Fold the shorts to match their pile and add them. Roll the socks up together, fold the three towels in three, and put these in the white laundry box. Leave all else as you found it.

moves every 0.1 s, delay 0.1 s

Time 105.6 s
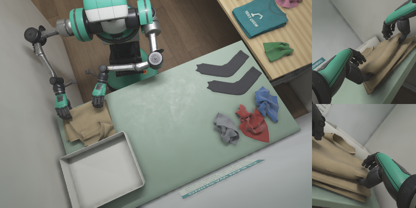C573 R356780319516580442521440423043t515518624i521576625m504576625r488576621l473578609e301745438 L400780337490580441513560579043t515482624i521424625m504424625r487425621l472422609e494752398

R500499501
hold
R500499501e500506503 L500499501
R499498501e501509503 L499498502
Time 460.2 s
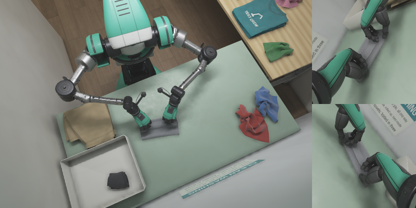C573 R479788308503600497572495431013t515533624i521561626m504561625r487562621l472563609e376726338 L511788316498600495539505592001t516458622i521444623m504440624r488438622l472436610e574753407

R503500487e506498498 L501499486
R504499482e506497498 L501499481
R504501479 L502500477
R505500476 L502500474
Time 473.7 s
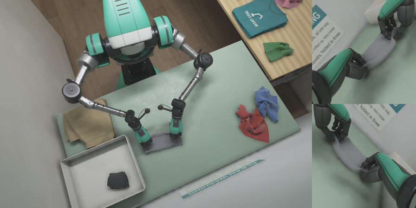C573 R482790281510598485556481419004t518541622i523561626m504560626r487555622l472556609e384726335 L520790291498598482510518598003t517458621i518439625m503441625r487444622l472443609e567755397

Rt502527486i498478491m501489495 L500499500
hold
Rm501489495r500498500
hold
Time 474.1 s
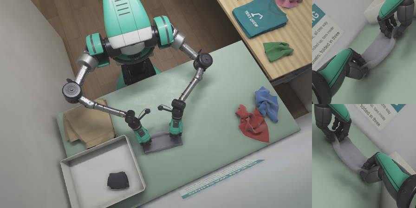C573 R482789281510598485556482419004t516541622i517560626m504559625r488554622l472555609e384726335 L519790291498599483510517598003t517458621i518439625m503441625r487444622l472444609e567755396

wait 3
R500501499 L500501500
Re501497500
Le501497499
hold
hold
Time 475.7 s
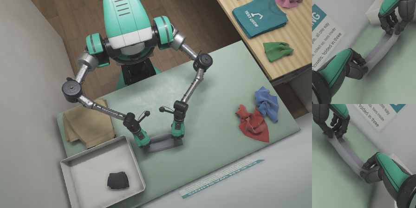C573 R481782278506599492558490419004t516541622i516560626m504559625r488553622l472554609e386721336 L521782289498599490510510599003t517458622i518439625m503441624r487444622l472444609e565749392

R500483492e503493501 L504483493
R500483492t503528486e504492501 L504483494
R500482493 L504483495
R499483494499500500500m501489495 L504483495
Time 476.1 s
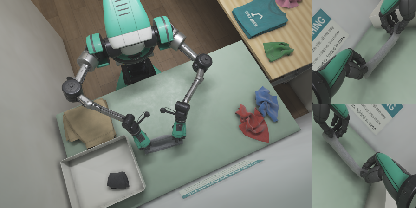C573 R482774275506599492559490420004t516541622i516560626m504559625r488553622l472554609e387718336 L523774286498599490510510599003t517458622i518439625m503441624r487444622l472444609e564746389

R498483494i503477491r500498499 L504482496
R498483495500500501500 L503482497
R498483496500500501500 L503483497
R498483496 L503483497
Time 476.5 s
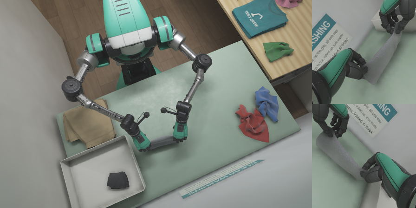C573 R482767273507599492559489420003t516541622i515560626m504559625r487552622l472554609e388717336 L523767284498599490510510599003t517458622i518439625m503441625r487444622l472444609e562744387

R497483496 L502483497
R497483496 L502483498
R497483497 L502482498e498488497
R497485498 L502484499
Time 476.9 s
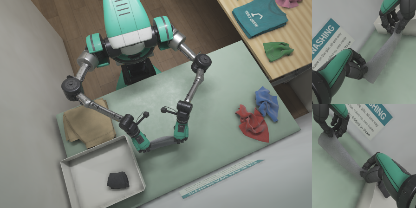C573 R482760271507599492559489420003t516541622i516560626m504559626r487552622l472554609e389715337 L523760283498599490510510599003t517458622i518439625m503441625r487444622l472444609e561741385

R497490498 L502489500
hold
hold
Rt503528485
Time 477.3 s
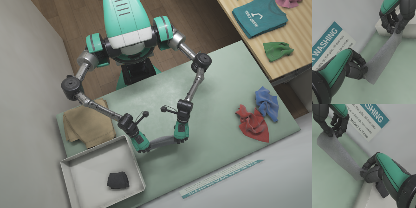C573 R482756271507599492559489420003t516541622i516560626m504559626r487552622l472554609e389714337 L523756282498599490510510599003t517458622i518439625m503441625r487444622l472444609e560738385

hold
hold
hold
hold
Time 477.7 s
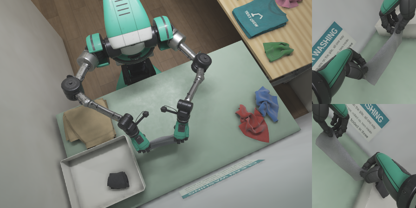C573 R482756271507599492559489420003t517541622i516560626m504559626r487552622l472554609e389714337 L523756282498599490510510599003t517458622i518439625m503441625r487444622l472444609e560738385

hold
hold
hold
hold
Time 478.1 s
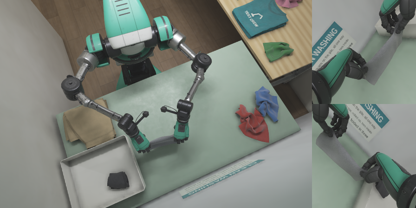C573 R482756271507599492559489420003t517541622i516560626m504559626r487552622l472554609e389714337 L523756282498599490510510599003t517458622i518439625m503441625r487444622l472444609e560738385

R497487499e501493503 L502487500
R497475498e503489503 L501475499
R496469497500500500500e502489504 L499469499500499499500
R496471497500499500500 L498470498
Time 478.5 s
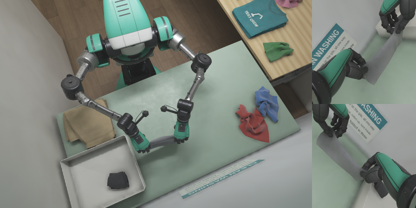C573 R482751271506599492559490420003t517541622i516560626m504559626r487552622l472554609e390712337 L523751282498599490510510599003t517458622i518439625m503441625r487444622l472444609e559736384

R495479496 L496479498
R495483494499499501500 L496483496
R493488493499498501500 L494489496500498500500
R491491492499496500500 L491491495500496500500
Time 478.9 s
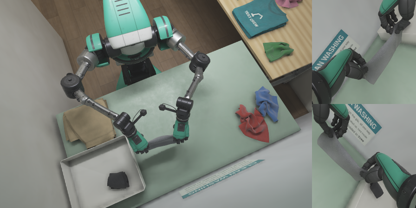C573 R480742269507599492561490421003t517541622i516560626m504559625r487552622l472554609e391709338 L521742281499600490510510599003t517458622i518439625m503441624r487444622l472444609e556731381

R488494489500495500500m500489495 L486494493499495499500
R485495486500495500500 L483495491499495499500
R481496484499495500500 L480495490499495500500
R478497482499495499500 L477496489500495500500
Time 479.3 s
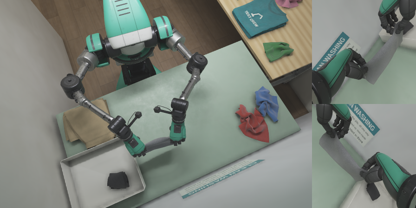C573 R476739265507599492566489425003t517541622i516560626m504558625r487552622l472554609e391711338 L516739278500599490504510599003t517458622i518439625m503441625r487444622l472444609e551728378

R475496479499494499500 L473496487500496500500
R473496476500494500500 L470497486499496500500
R470497474500495500500e505503498 L467498484499495500500
R469498473499495500500 L466498483499495500500
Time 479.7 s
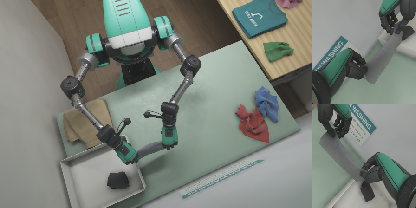C573 R467737256509599492572488431003t517541622i516560626m503558625r487552622l472554609e390714337 L506737273500599489498511599003t517458622i518439625m503441625r487444622l472444609e541725372

R466497471498495500500 L463497482499495500500
R467499472499495500500 L464499483499496500500e456487490
R478499481 L476500488e470489495
R491499492500499500500
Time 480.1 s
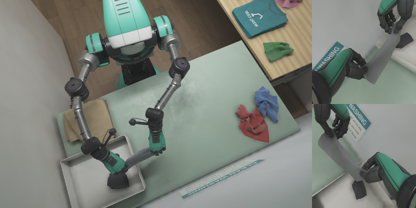C573 R454737245510599492576488437003t517541622i516560626m503558625r487552622l472554609e396716335 L491737265500599489492511599003t517458622i518439625m503441625r487444622l472444609e524721367

L501498501499499500500
hold
hold
hold
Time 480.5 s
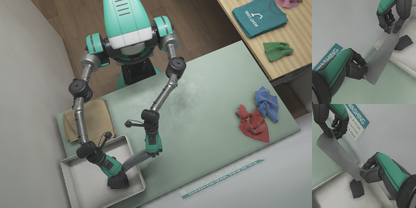C573 R452737243510599492577487438003t517541622i516560626m503558625r487552622l472554609e399716335 L489737264501599488490512599003t517458622i518439625m503441625r487444622l472444609e521719367

hold
L501500500 B501495496
B503482487
B505466476
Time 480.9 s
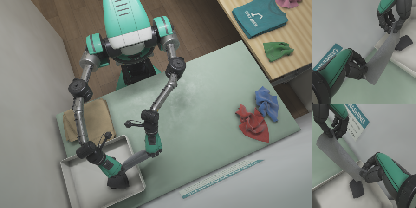C573 R451737243510599492577488437003t517541622i516560626m503558625r487552622l472554609e398716335 L488737264500599488491512599003t517458622i518439625m503441625r487444622l472444609e520720367

B506454468
R491503497 B507449463
B507451465
B505461472
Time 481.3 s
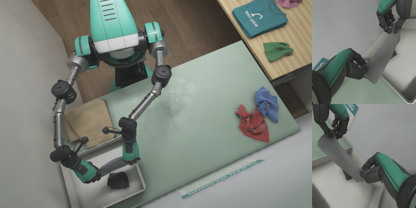C573 R418737236509599492571488431003t517541622i516560626m503558625r487552622l472554609e374716333 L457737254500599488499512599003t517458622i518439625m503441625r487444622l472444609e498720354

L506498503500500500500 B503477483
hold
Rm501489495 L508498502
hold
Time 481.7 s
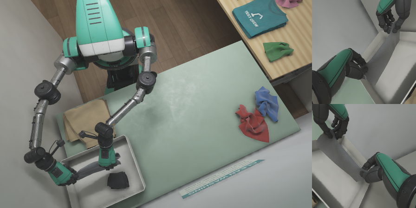C573 R396737234509599491567487427003t517541622i516560626m503558625r487552622l472554609e358716332 L435737249500599488505512599003t517458622i518439625m503441624r487444622l472444609e483719347

hold
hold
hold
Rl500499500
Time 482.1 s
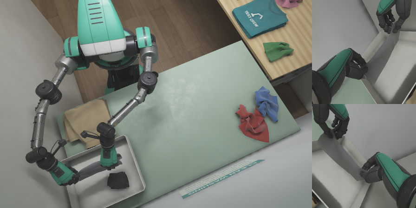C573 R397737234509599491568488427003t517541622i516560626m503558625r487552622l472554609e358716332 L437737249499599488505512599003t517458622i518439625m503441624r487445622l472444609e483720347

hold
hold
hold
hold
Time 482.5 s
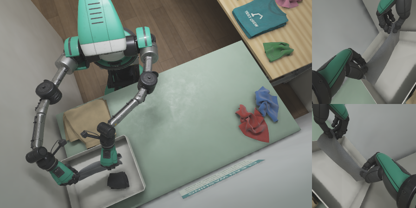C573 R398737234509599491568488427003t517541622i516560626m503558625r487552622l472553609e358716332 L437737249499599488505512599003t517458622i518439625m503441624r487445622l472444609e483720347

R500499501 L500499501
hold
hold
hold
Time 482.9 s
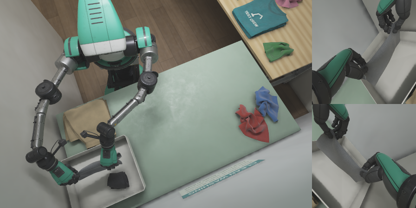C573 R398737234509599491568488427003t517541622i516560626m503558625r487552622l472553609e357716332 L437737249499599488505512599003t517458622i518439625m503441624r487445622l472444609e483720347

hold
hold
hold
hold
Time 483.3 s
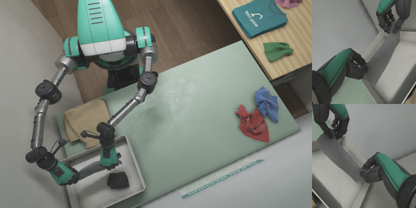C573 R397737234509599491567488427003t517541622i516560626m503558625r487552622l472553609e357716332 L437737250499599488505512599003t517458622i518439625m503441624r487445622l472444609e483720347

hold
hold
R500509496500499500500 L501509497
R501519492 L501519494
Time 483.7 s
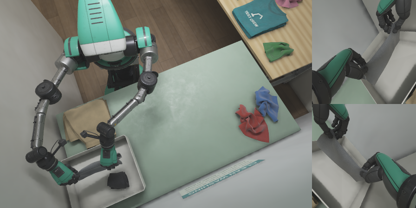C573 R397737234509599491567488427003t517541622i516560626m503558625r487552622l472553609e357716332 L437737250499599488505512599003t517458622i518439625m503441624r487445622l472444609e483720347

R501525490500498500500 L502525492e502509499
R501523491 L502524492499499500500
R501522493499499500500 L503523494
R502523493499499500500 L502524495499499500500
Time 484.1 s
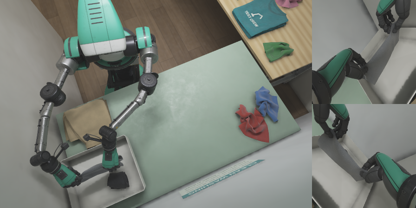C573 R398745231509599492569488429003t517541622i516560626m503558625r487552622l472553609e362720331 L437744247499599488505512599003t517458622i518439625m503441624r487445622l472444609e484723346

R502522493 L502524494
R502523493 L503524493
R502523493499500500500 L504524493
R502523493e523509498 L503524495499500500500
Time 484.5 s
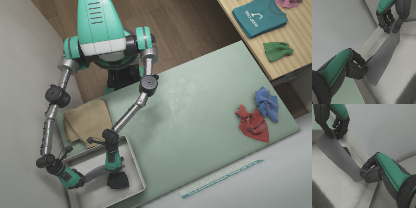C573 R399754228509599491570487430003t517541622i516560626m503558625r487552622l472553609e367725329 L438754244500599487504513599003t517458622i518439625m503441624r487445622l472444609e484728346

R502522495e517510498 L503523496
R501521497 L502522497
R499519499e485510500 L501519500
R498517502e475509500 L499517503501500500500
